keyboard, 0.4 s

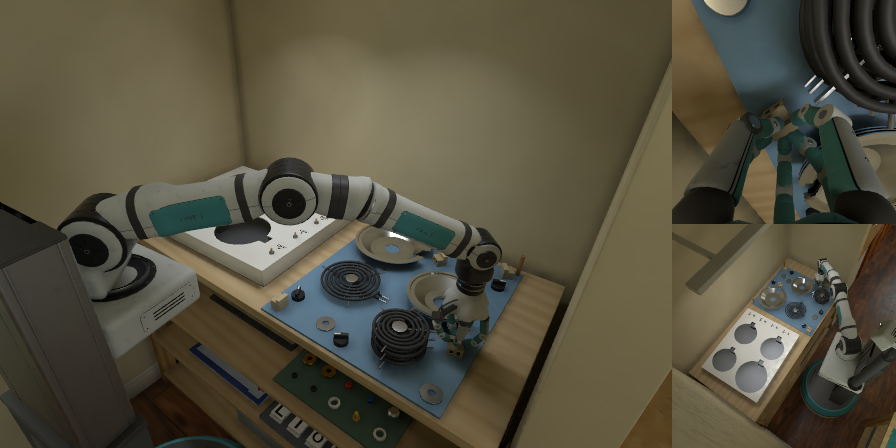R 302 713 683, 0 100 0, 30 0 95, 9, tips 0 -13 146, 24 -7 146, 7 10 146, -6 10 146, -23 -6 146. Base. Camera 761, 1 51 86, 100 -2 0

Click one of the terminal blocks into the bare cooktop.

> r7 x9 middle 0 1 1 little -1 -1 0
